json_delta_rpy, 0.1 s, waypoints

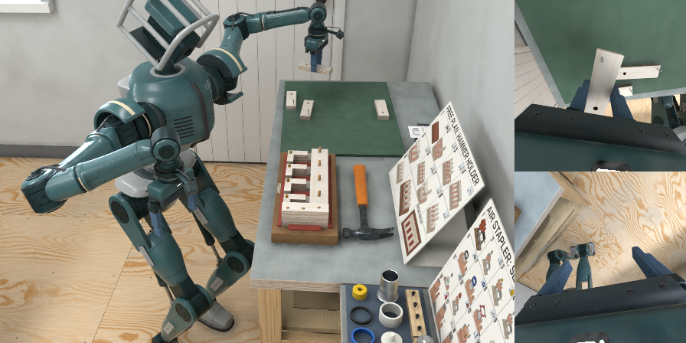R 344 -338 1042, 0 0 -100, 0 -100 0, 110. L 143 662 1012, -1 1 -100, 14 -99 -1, 37. Base. Camera 1142 -1074 1899, -49 66 -56, 81 58 -3

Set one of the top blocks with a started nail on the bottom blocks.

{"right": {"position": {"x": -0.2, "y": -0.2, "z": -0.3}}, "left": {"position": {"x": 20.0, "y": -26.2, "z": 0.5}, "rotation": {"roll": -0.3, "pitch": -0.3, "yaw": -7.6}, "grip": 0.25}, "base": {"forward": 0.2, "left": 0.2, "turn_left": 0.0}}
